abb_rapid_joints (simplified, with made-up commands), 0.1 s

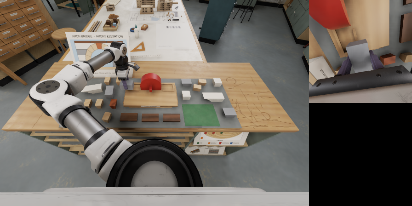R joints -59 95 99 84 82 87 67, 770 177 87, -11 0 -99, -99 1 11, 49. Torso joints 632. Base. Head 0 55. Camera 242 0 632, 57 0 -82, 0 -100 0
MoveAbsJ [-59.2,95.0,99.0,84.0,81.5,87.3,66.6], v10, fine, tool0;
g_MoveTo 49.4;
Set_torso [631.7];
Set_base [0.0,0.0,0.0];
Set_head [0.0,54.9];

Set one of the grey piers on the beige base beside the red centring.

MoveAbsJ [-53.2,93.7,99.6,78.6,81.6,87.5,66.0], v300, fine, tool0;
g_MoveTo 40.3;
